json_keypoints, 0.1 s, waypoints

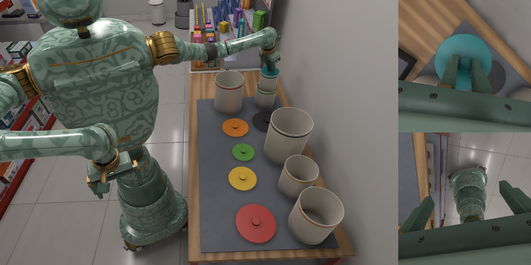R 409 -40 348, 0 0 -100, 0 -100 0, 110. L -55 834 256, -6 34 -94, 99 14 -1, 22. Base. Camera 866 49 982, -64 25 -72, 39 92 -4
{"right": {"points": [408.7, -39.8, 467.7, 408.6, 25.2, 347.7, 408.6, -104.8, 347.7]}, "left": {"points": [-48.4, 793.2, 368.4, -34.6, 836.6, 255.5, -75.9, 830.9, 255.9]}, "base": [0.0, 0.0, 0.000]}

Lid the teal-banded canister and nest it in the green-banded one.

{"right": {"points": [408.9, -40.4, 466.9, 408.8, 24.6, 346.9, 408.7, -105.4, 346.9]}, "left": {"points": [-50.0, 792.4, 301.7, -45.7, 834.2, 188.8, -65.6, 831.5, 188.8]}, "base": [-0.4, -0.1, 0.000]}
